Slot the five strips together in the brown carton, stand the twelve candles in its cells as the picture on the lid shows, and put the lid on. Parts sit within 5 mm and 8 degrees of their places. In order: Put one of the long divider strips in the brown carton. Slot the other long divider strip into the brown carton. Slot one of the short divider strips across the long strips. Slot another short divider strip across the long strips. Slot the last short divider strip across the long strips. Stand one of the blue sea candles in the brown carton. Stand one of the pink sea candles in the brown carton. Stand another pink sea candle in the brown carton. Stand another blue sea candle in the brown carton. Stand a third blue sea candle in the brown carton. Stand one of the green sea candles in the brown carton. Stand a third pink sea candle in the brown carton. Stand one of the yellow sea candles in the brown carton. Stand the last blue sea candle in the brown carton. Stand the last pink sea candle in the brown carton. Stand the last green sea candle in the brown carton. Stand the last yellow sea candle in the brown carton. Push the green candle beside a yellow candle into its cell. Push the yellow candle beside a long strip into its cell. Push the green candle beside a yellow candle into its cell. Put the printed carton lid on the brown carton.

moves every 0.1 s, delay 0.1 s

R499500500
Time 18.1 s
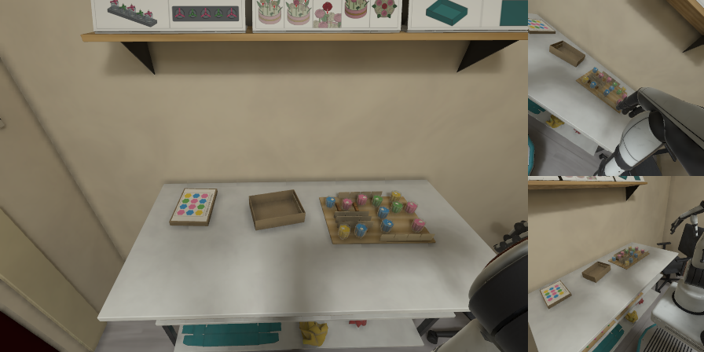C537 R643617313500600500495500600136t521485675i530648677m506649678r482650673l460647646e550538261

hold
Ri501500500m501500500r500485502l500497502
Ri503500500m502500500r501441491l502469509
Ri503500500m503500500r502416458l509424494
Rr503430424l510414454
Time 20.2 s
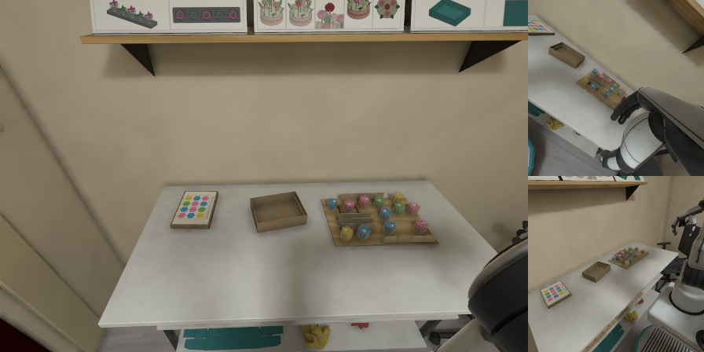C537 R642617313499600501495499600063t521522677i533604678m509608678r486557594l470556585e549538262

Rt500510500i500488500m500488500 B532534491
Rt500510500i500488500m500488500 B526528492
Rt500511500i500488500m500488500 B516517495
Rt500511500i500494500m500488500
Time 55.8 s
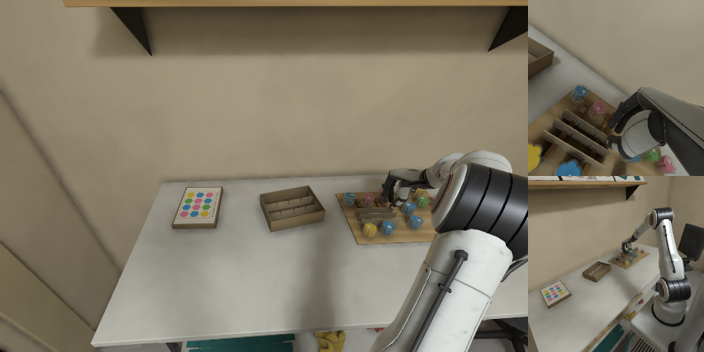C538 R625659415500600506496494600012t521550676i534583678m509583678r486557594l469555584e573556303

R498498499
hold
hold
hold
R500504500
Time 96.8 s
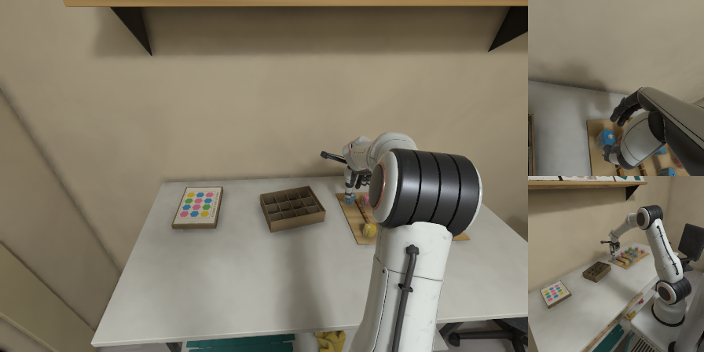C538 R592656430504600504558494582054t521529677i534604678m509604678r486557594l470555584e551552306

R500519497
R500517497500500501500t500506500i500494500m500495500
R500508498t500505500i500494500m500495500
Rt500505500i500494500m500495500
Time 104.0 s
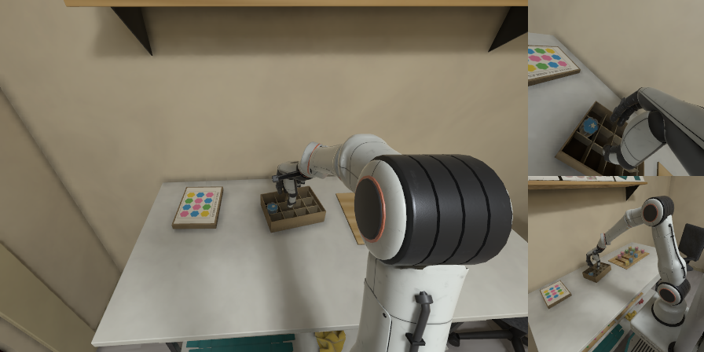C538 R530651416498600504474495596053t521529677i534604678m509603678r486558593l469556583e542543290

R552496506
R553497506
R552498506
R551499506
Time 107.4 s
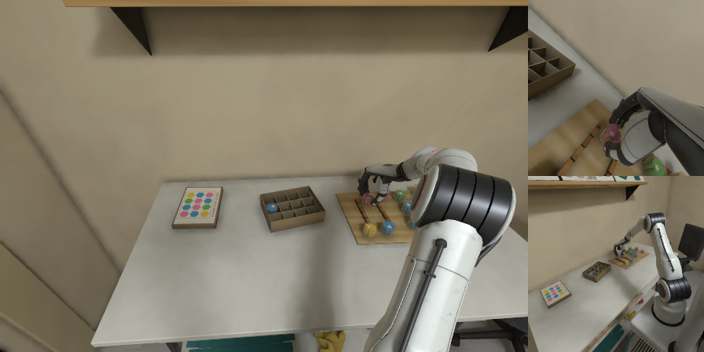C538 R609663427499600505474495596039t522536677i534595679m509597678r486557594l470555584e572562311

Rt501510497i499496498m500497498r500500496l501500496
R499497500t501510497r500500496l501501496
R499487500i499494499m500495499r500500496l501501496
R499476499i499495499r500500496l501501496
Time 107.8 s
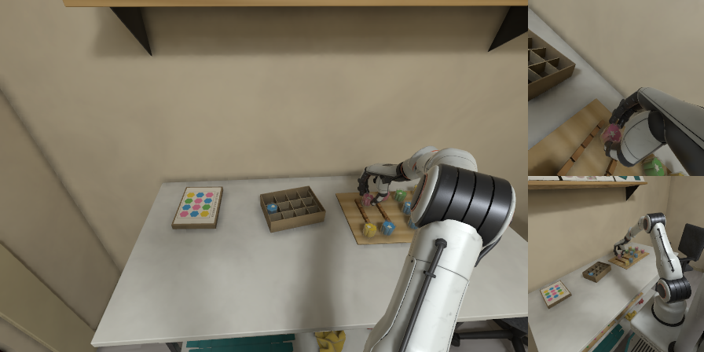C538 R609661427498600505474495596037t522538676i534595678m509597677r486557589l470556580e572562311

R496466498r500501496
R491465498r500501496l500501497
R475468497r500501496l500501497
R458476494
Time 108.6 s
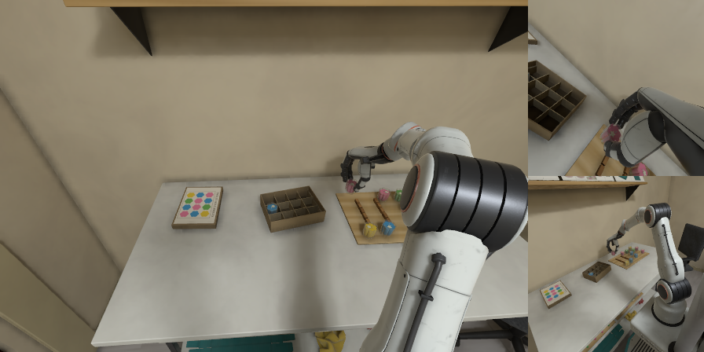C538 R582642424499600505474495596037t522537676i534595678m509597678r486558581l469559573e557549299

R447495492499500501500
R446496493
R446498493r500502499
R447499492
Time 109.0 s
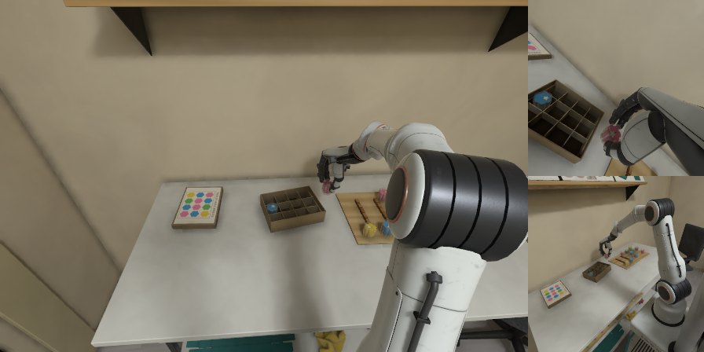C538 R558641421499600504474496597037t522537677i534595678m509597678r486560580l469560572e548544292

R448500492
R447501493
R449505493
R453507493
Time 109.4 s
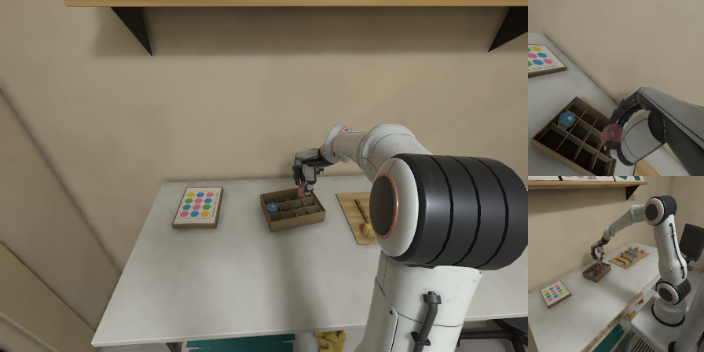C538 R535642418499600504474496597037t522537677i534595678m509597678r486561579l469560572e542542288

R467511494
R481511497500500501500
R493507498
hold
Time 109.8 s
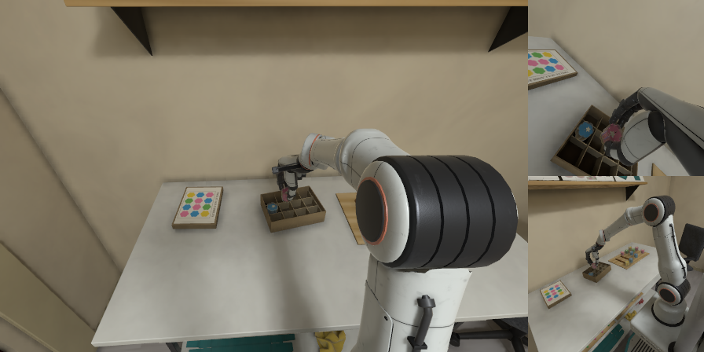C538 R524647416499600504474496597037t522537677i534595678m509597678r486561579l469560572e540542289

R501499499
hold
hold
hold
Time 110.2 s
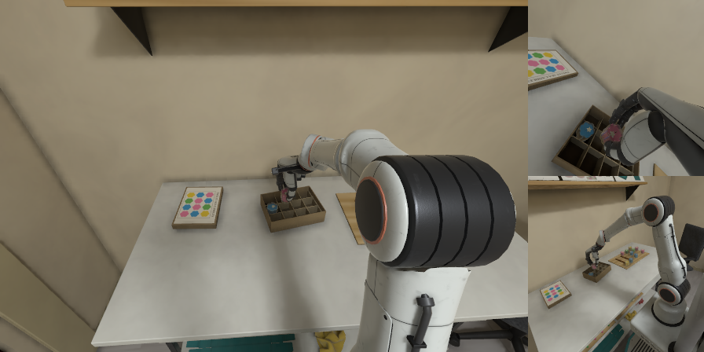C538 R525647417498600504474496597037t522537677i534595678m509597678r486561579l469560572e540543289

hold
R502499499
hold
hold
hold
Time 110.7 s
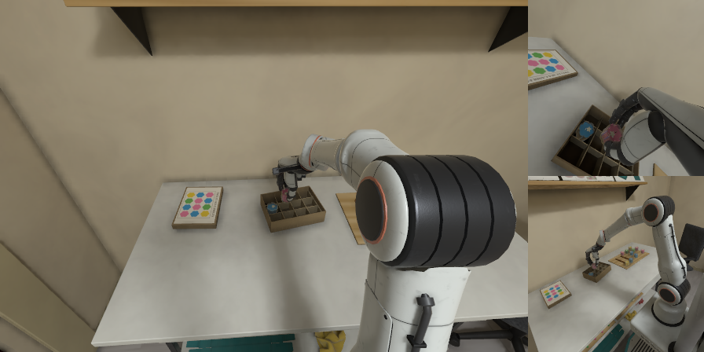C538 R525647417498600504474496597037t522537677i534595678m509597678r486561579l469560572e540543289

R500503499t500508498i500496499m500496499
R501508499t500507498i500497499m500497499
R501516499t499506499
R501521499t499505499m500498499r500500501l501499501
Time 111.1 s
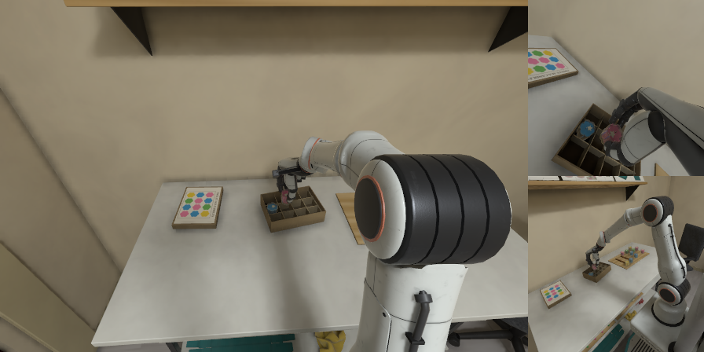C538 R525651417498600504474496597037t521537677i534595678m509597678r486561579l469560572e540543291

R500524499t500505499i500498500r500499502l501499502
R500524498500500500500
R500516498r500499502l501499502
R501507499t500504499
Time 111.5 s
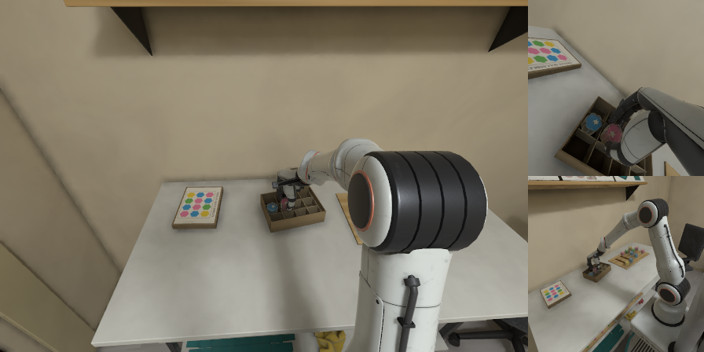C538 R525662416498600503474497597038t521537677i534595678m509597678r486560582l469558574e540545295

Rr500499502l501499502
R501499499t501504499
hold
hold
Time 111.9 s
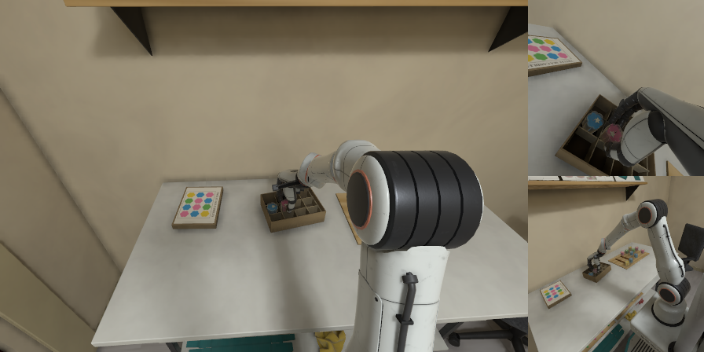C538 R525662416498600503474496597038t521537677i534595678m509597678r486559584l470557576e540545295

Rt500503500i499499500m500498500
Rt500501500i500499500m500499500
R500499499t500499500i500501500m500501500
Rt500499500m500502500
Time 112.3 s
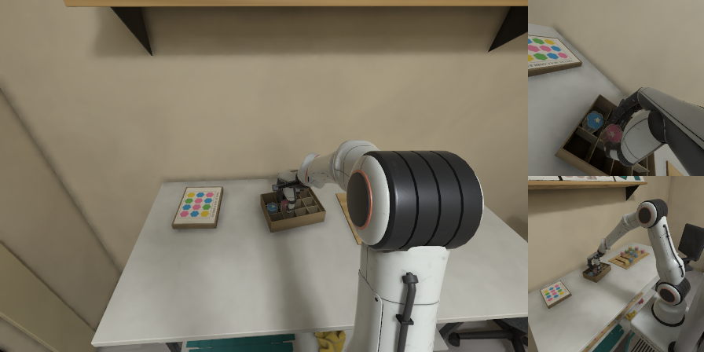C538 R525662416498600503474496597040t521536677i534595678m509598678r486559584l470557576e540545295

Rt500498500i500502500m500502500
Rt500498500i500503500m500503500
Rt500495500i500507500m500506500r500500501l500500501
Rt500495500m500504500r500498504l500499505
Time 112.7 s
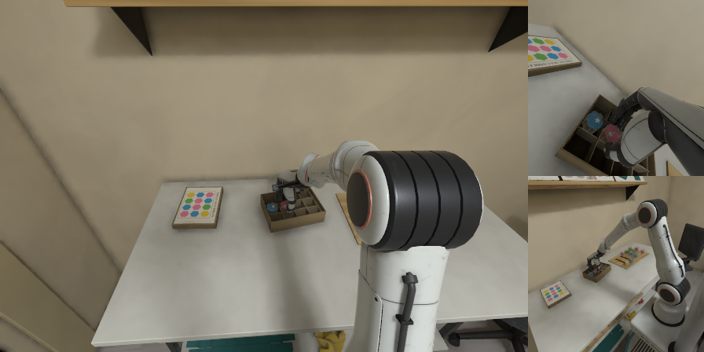C538 R525662416498600503474496597046t521533677i534600678m509602678r486559584l470557576e540545295

Rr500498507l500499506
Ri499501500r500499507l501499506
Rr500500503l501499503
Rr500500503l500500502
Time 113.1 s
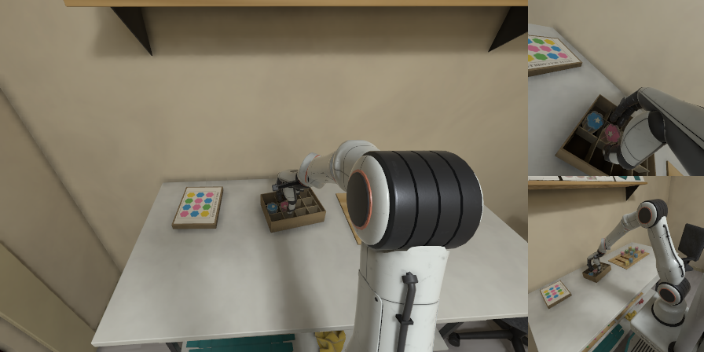C538 R525662416498600503474496597053t521529677i534604678m509604678r486557591l470556583e540545295

R500497499l500500501
R500488499l500500501
R503479500
R514479501
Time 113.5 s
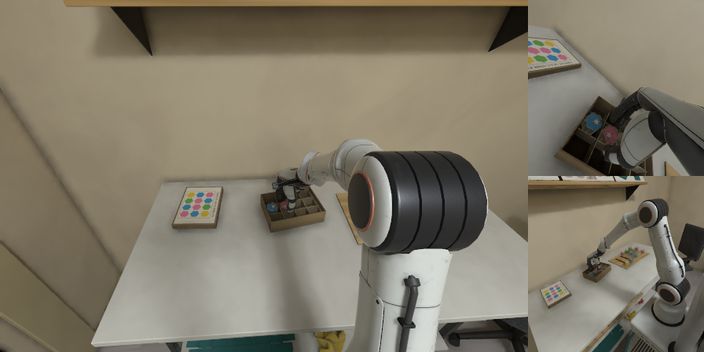C538 R525657417498600504474496597053t521529677i533604678m509604678r486557593l470556584e540544293

R527483504500501500500
R541487507
R550490508500501500500
R554494508500501500500
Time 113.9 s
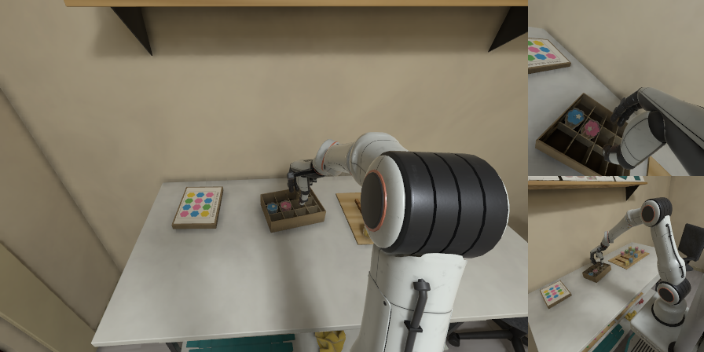C538 R542652420498600504475496597053t521529677i533604678m509604678r486557593l470556584e544544293

R554495509500502500500
R554496509
R554497509
R554498508501502499500
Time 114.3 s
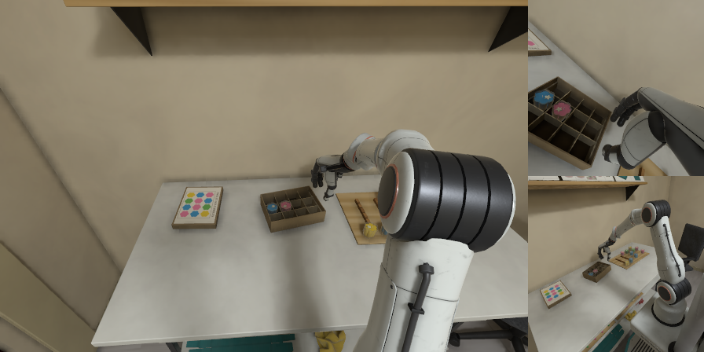C538 R565650424498600504477496597053t521529677i533604678m509604678r486557593l470556584e552548299

R555498508
R554498508501502499500
R555500509
R553500509500502500500
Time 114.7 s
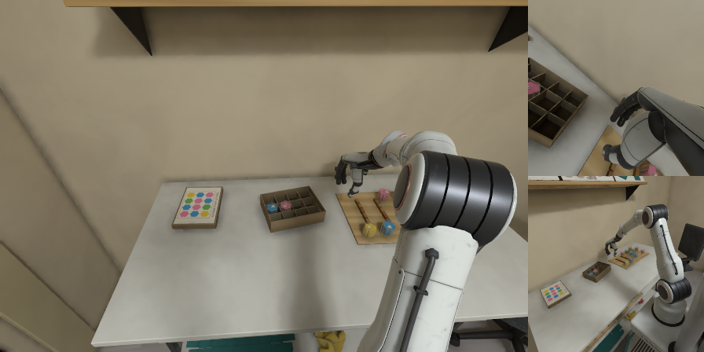C538 R590650428498600505479495598053t521529677i533604678m509604678r486557593l470556584e561553305

R553501509
R553501509501502499500
R553503509
R551504508
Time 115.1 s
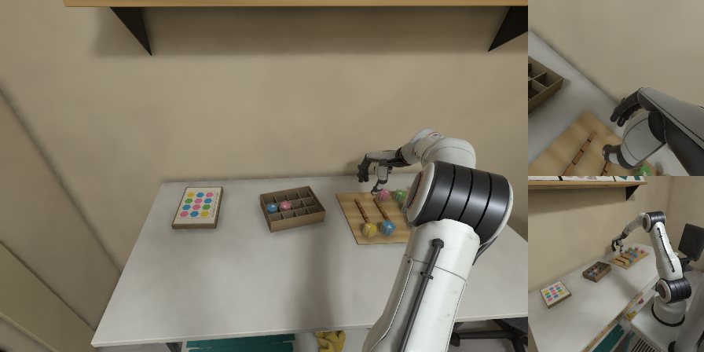C538 R613651432498600504481495598053t521529677i533604678m509604678r486557593l470556584e573563312

R549507508501502499500
R535509505
R517510503
R506506501
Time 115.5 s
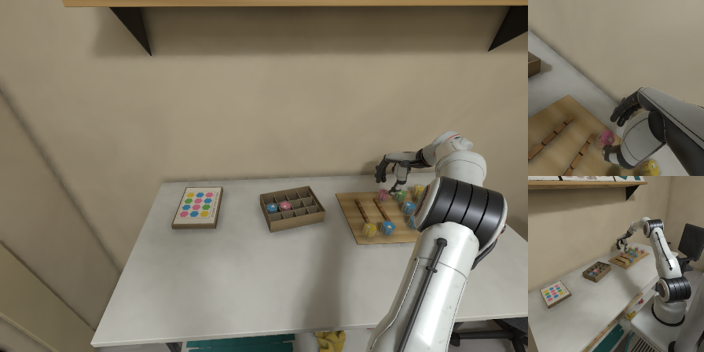C538 R629655435498600505483495598053t521529677i533604678m509604678r486557593l470556584e581574317

hold
hold
hold
hold
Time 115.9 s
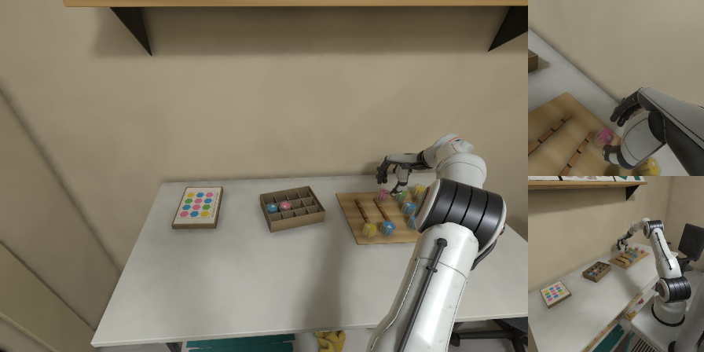C538 R629656435499600505483495598053t521529677i533604678m509604678r486557593l470556584e581574317

hold
hold
R498498500
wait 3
R498510498t500506500i500494500m500495500
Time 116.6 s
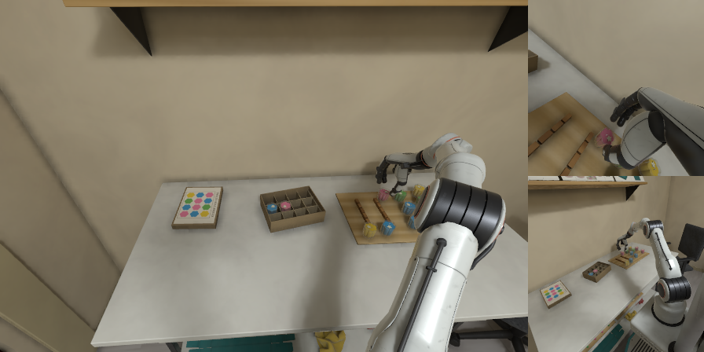C538 R629656435499600505483495598053t521529677i533604678m509604678r486557593l470556584e581574317

R497520497
R497519498i500494500m500495500
R498508499501500500500t500505500i500494500m500495500
Rt500505500i500494500m500495500
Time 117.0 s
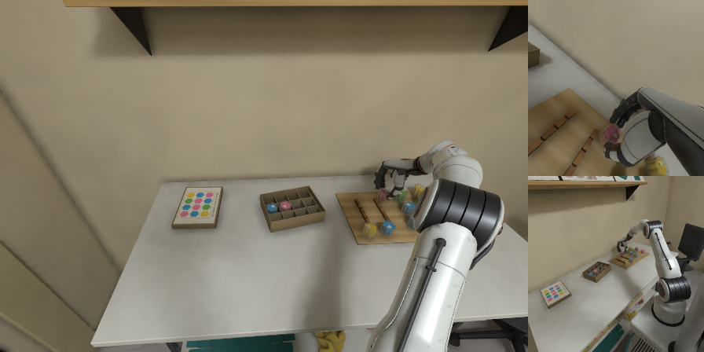C538 R628662435499600505483495598042t521535677i533597678m509598678r486557593l470556584e581574318

Rt500500499i500494500m500499500
Rt500503499i500498499m500498499
Rt501508498i500497498m500497498r499500498l501500498
Rt501511498m500496499r500500496l501501496
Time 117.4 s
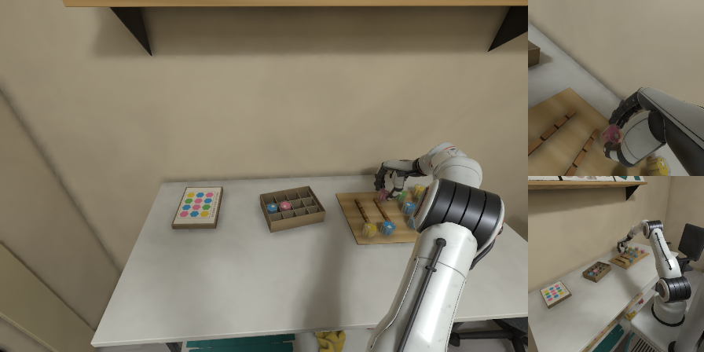C538 R628663435499600506483494598039t521534677i534593679m509597678r486557593l470556584e581574318

R499497499t501509498m500497499r500500496
R499488499i499497500r500500496l501501496
R499477499t500507499r500500496l501501497
R498468499r500501496l501501497
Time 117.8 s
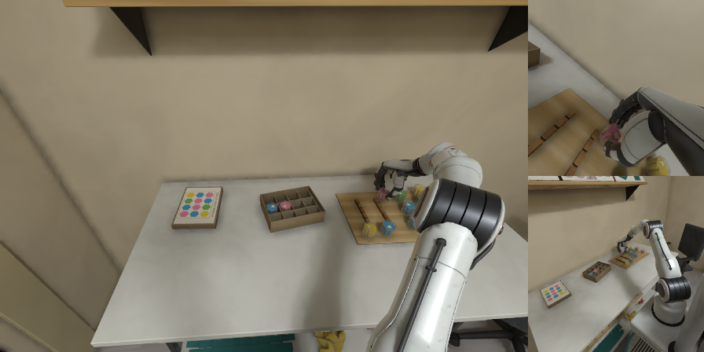C538 R628660435499600506483494598037t522537676i534594678m509597678r486557588l470557579e581573317

R492466498t500508499i499495499m500495499r500501496l500501497
R477468496500499500500t501510498r500501496l500501497
R462475493r499501496l500501497
R453483491499499500500r499501497l500501497
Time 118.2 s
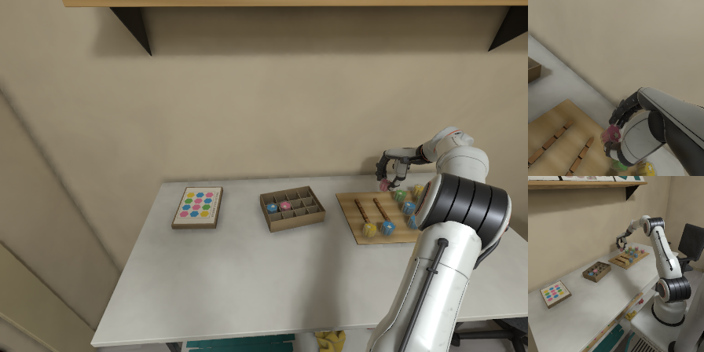C538 R621647434499600506482494598037t521537677i533594678m509596678r486558583l470558575e574565312

R450488491499498500500r499501497
R449491491499498500500
R448493490499498500500r500502499l500500499
R450495490
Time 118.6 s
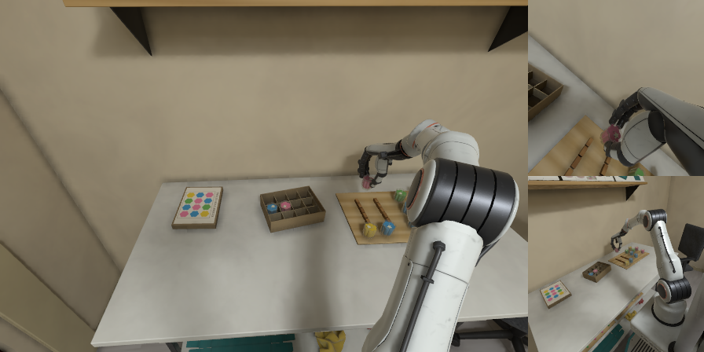C538 R600642430499600506480494598037t521537677i533594678m509596678r486559580l469559573e563554305

R448496491499498501500
R448496491
R450497491499498501500
R450498490
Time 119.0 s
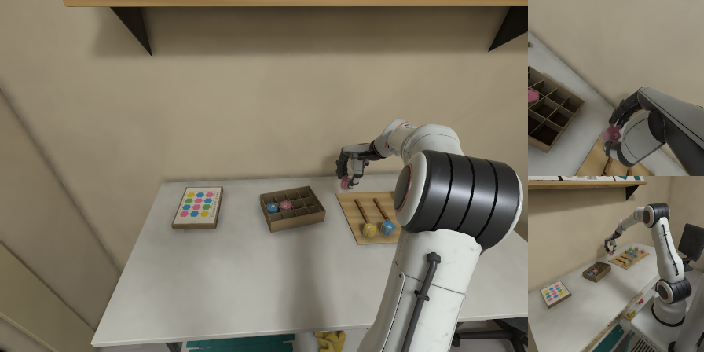C538 R577641426499600505478495597037t521537677i533594678m509596678r486560580l469559572e554548299

R450500491499498501500
R449501491
R450503491500498500500
R451505491
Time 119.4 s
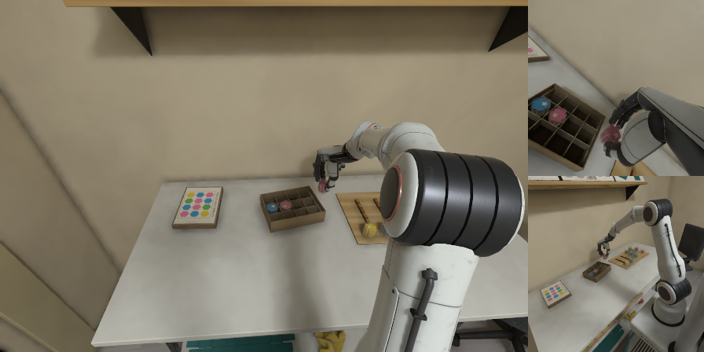C538 R555642423499600504476496597037t521537677i533594678m509596678r486560580l469559572e547545293

R454507491499499501500
R469510493499499501500
R484511496500499501500
R494507498
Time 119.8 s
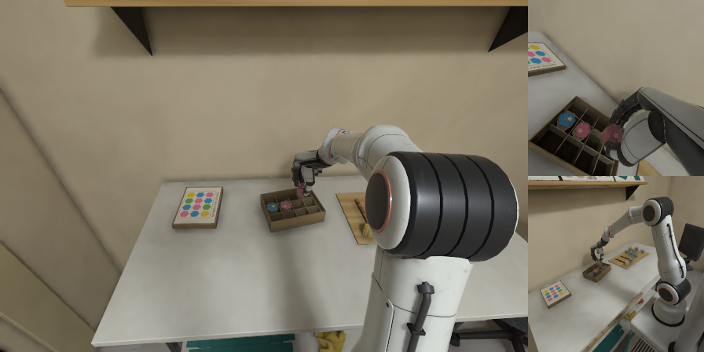C538 R538646420499600503474497597037t521537677i533594678m509596678r486560580l469559572e543544292

hold
hold
hold
hold
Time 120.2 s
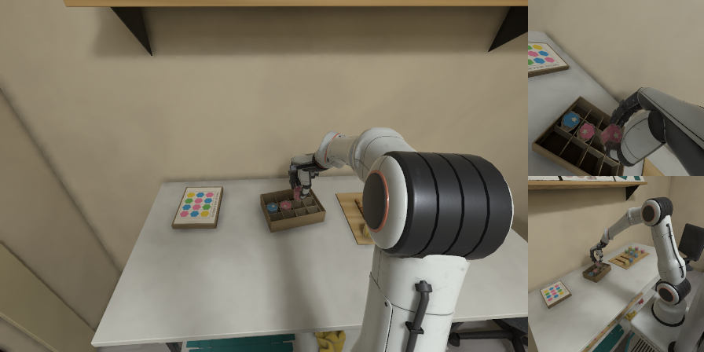C538 R537647420498600503474496597037t521537677i533594678m509596678r486560580l469559572e543544292

hold
R501499499
R502499499
hold
hold
